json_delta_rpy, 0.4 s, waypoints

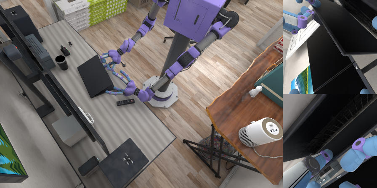R 592 -430 96, 74 -40 -54, 48 -26 84, 20, tips 0 -5 182, 34 0 132, 0 35 132, -34 0 132. L 673 -239 129, 13 -99 1, 0 -1 -100, 195, tips 0 106 180, 110 0 179, 0 -110 179, -110 0 179. Camera 1205 226 1209, -45 -19 -87, -54 83 10

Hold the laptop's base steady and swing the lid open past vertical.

{"right": {"position": {"x": 47.8, "y": -25.3, "z": 74.6}, "rotation": {"roll": 4.4, "pitch": 7.6, "yaw": 0.4}, "grip": 0.01, "thumb": {"thumb_x": 0.0, "thumb_y": 9.5, "thumb_z": -5.2}, "index": {"index_x": 0.6, "index_y": 0.0, "index_z": -0.8}, "middle": {"middle_x": 0.0, "middle_y": 0.6, "middle_z": 0.7}, "ring": {"ring_x": -0.1, "ring_y": 0.0, "ring_z": -0.1}}, "left": {"position": {"x": -0.9, "y": 0.8, "z": -5.0}, "rotation": {"roll": 0.3, "pitch": -0.1, "yaw": -0.1}, "thumb": {"thumb_x": 0.0, "thumb_y": 18.5, "thumb_z": -7.3}}}
